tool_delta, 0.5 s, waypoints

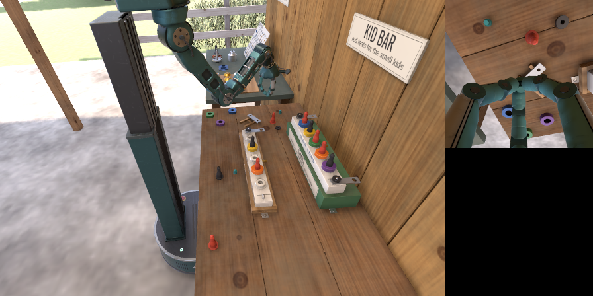R 215 581 1152, 1 100 1, -71 1 -71, 6, tips 0 -9 152, 12 7 152, -10 6 152. Base. Camera 747, -3 64 77, 100 5 0

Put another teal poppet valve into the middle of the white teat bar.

R596669497499500534494t500509495i487493493m512493493 B500500500
